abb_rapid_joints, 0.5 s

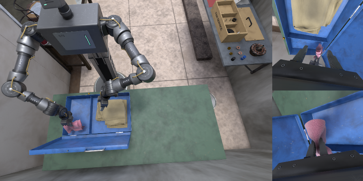R joints 78 23 -117 83 -46 -28 59, 607 -199 164, 39 -1 -92, -92 2 -39, 12. L joints 86 32 -109 116 -43 -22 76, 495 88 291, 26 -43 -87, 97 10 24, 66. Torso joints 940. Base. Camera 765 371 1333, -34 0 -94, 7 100 -3
T_ROB_R: MoveAbsJ [78.1,22.7,-116.6,83.5,-46.2,-27.5,58.7], vmax, fine, tool0;
T_ROB_R: g_MoveTo 12.2;
T_ROB_L: MoveAbsJ [86.0,31.7,-108.6,115.6,-43.1,-22.2,76.2], vmax, fine, tool0;
T_ROB_L: g_MoveTo 66.1;
Set_torso [940.5];
Set_base [0.0,0.0,0.0];

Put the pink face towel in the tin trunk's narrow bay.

T_ROB_R: MoveAbsJ [74.7,22.4,-119.7,83.1,-39.4,-32.1,57.3], vmax, fine, tool0;
T_ROB_R: g_MoveTo 6.7;
T_ROB_L: MoveAbsJ [86.1,31.7,-108.6,115.7,-43.2,-22.1,76.3], vmax, fine, tool0;
Set_base [-0.2,0.0,0.0];
